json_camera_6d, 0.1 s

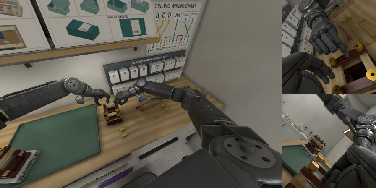R -147 75 580, -53 77 35, -70 -17 -70, 0, tips 17 37 67, 14 42 105, 5 37 62, -9 33 56, -18 32 50. L -227 55 571, 0 72 69, -80 42 -44, 29, tips 13 -18 104, 20 -60 106, 5 -60 105, -8 -34 55, -18 -33 50. Base. Head -25 44. Camera 571, 0 -72 -69
{"right": {"position": [-0.147, 0.075, 0.580], "rotation": [0.480, 0.610, -0.630, -0.699, -0.168, -0.696], "gripper": 0.000, "thumb": [0.017, 0.037, 0.067], "index": [0.014, 0.042, 0.105], "middle": [0.005, 0.037, 0.062], "ring": [-0.009, 0.033, 0.056], "little": [-0.018, 0.032, 0.050]}, "left": {"position": [-0.227, 0.055, 0.571], "rotation": [0.604, 0.553, -0.574, -0.797, 0.418, -0.436], "gripper": 0.029, "thumb": [0.013, -0.018, 0.104], "index": [0.020, -0.060, 0.106], "middle": [0.005, -0.060, 0.105], "ring": [-0.008, -0.034, 0.055], "little": [-0.018, -0.033, 0.050]}, "base": [0.000, 0.000, 0.000], "head": [-0.435, 0.767]}

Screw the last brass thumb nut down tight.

{"right": {"position": [-0.146, 0.086, 0.592], "rotation": [0.479, 0.608, -0.633, -0.710, -0.155, -0.687], "gripper": 0.000, "thumb": [0.017, 0.037, 0.067], "index": [0.022, 0.014, 0.088], "middle": [0.005, 0.036, 0.063], "ring": [-0.008, 0.033, 0.056], "little": [-0.018, 0.032, 0.050]}, "left": {"position": [-0.217, 0.064, 0.541], "rotation": [0.550, 0.574, -0.607, -0.835, 0.377, -0.400], "gripper": 0.029, "thumb": [0.013, -0.018, 0.104], "index": [0.020, -0.060, 0.106], "middle": [0.005, -0.061, 0.105], "ring": [-0.008, -0.034, 0.055], "little": [-0.018, -0.033, 0.050]}, "base": [0.000, 0.000, 0.000], "head": [-0.435, 0.766]}
